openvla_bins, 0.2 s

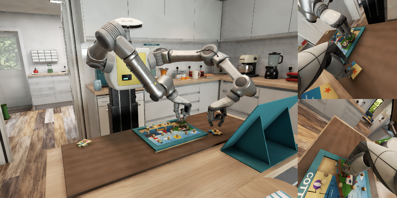R 183 111 978, 3 97 23, 96 -9 25, 0, tips 16 38 135, 17 61 136, 7 47 73, -10 45 65. L 340 127 898, 2 97 24, 99 0 -11, 10, tips 16 -32 134, 16 -70 136, 6 -47 80, -11 -44 71. Base. Camera 412, -3 -97 -24

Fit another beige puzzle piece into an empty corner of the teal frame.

129 131 128 128 128 128 0 128 128 128 128 128 128 128 128 128 128 128 128 129 128 128 128 128 128 25 128 128 128 128 128 128 128 128 128 128 128 128 128 128 128
